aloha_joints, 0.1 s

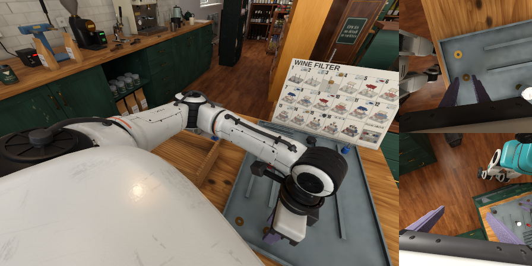R joints 170 54 -141 83 126 -115 17, 360 -420 419, 0 0 -100, 0 100 0, 128. L joints 70 30 -81 116 74 -96 18, 362 86 30, 0 0 -100, 91 40 0, 39. Torso joints 389. Base. Head 54 41. Camera 120 68 505, 44 61 -66, 81 -59 0
[1.230, 0.528, -1.422, 2.030, 1.299, -1.678, 0.312, 0.30, 2.959, 0.939, -2.465, 1.447, 2.200, -2.008, 0.302, 1.00, 0.389, 0.000, 0.000, 0.000, 0.943, 0.721]

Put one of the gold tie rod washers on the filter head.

[1.208, 0.531, -1.440, 2.018, 1.268, -1.657, 0.300, 0.25, 2.959, 0.939, -2.466, 1.447, 2.200, -2.008, 0.302, 1.00, 0.389, 0.000, 0.000, 0.000, 0.942, 0.721]
